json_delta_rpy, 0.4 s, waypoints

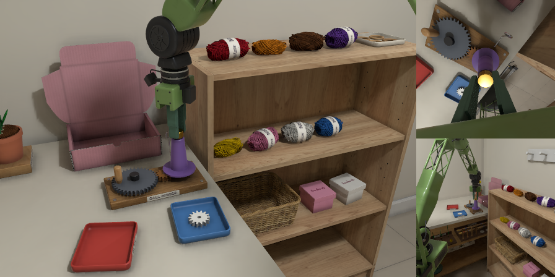R 766 -160 134, 0 0 -100, -3 -100 0, 27. Base. Camera 408 572 531, 32 -84 -45, -94 -35 -1

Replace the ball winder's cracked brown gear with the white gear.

{"arm": {"position": {"x": 0.0, "y": 0.1, "z": 1.0}, "rotation": {"roll": 0.0, "pitch": 0.0, "yaw": 7.2}, "grip": 0.00}, "base": {"forward": 0.1, "left": -0.1, "turn_left": 0.0}}
